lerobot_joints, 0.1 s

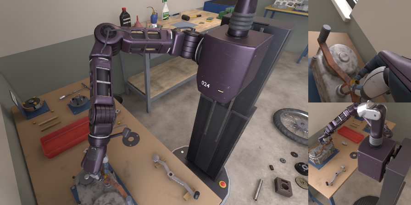R joints 105 33 -131 94 -110 25 -128, 570 -90 968, -3 5 -100, 89 45 0, 2, tips 13 28 104, 13 49 106, 6 38 53, -8 35 48, -18 35 43. Torso joints 723. Base. Camera 614 199 1490, -52 -54 -66, -72 70 -1
{"j1.pos": 104.6, "j2.pos": 33.0, "j3.pos": -131.1, "j4.pos": 94.1, "j5.pos": -110.0, "j6.pos": 25.5, "j7.pos": -127.7, "grip.pos": 3, "thumb_x.pos": 12.8, "thumb_y.pos": 28.2, "thumb_z.pos": 104.2, "index_x.pos": 13.2, "index_y.pos": 48.9, "index_z.pos": 105.6, "middle_x.pos": 5.7, "middle_y.pos": 37.8, "middle_z.pos": 53.0, "ring_x.pos": -8.4, "ring_y.pos": 34.7, "ring_z.pos": 48.1, "little_x.pos": -18.5, "little_y.pos": 35.1, "little_z.pos": 43.3, "t1.pos": 723.3, "forward.pos": 0.0, "left.pos": 0.0, "turn_left.pos": 0.0}

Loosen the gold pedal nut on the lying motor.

{"j1.pos": 98.8, "j2.pos": 34.8, "j3.pos": -120.9, "j4.pos": 97.9, "j5.pos": -124.8, "j6.pos": 42.7, "j7.pos": -105.4, "grip.pos": 0, "thumb_x.pos": 12.8, "thumb_y.pos": 27.2, "thumb_z.pos": 104.2, "index_x.pos": 13.2, "index_y.pos": 50.9, "index_z.pos": 105.6, "middle_x.pos": 5.7, "middle_y.pos": 36.8, "middle_z.pos": 54.0, "ring_x.pos": -8.5, "ring_y.pos": 34.3, "ring_z.pos": 48.6, "little_x.pos": -18.0, "little_y.pos": 34.5, "little_z.pos": 43.6, "t1.pos": 722.4, "forward.pos": 0.0, "left.pos": 0.0, "turn_left.pos": 0.0}
